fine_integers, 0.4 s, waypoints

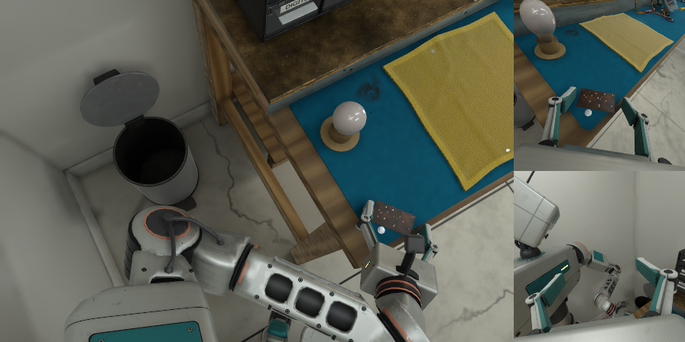R 379 -92 1380, -33 94 -8, 94 33 7, 144. L 470 83 877, 76 -9 -65, -13 -99 0, 99. Camera 281 321 1602, 27 5 -96, 28 -96 3
37870,-9163,137997,-9573,-14573,-9813,14387,47028,8307,87683,28014,-1775,12939,9854

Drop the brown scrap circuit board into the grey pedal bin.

37851,-9180,138043,-9572,-14574,-9814,14393,47034,8306,87687,27977,-1748,12937,5849
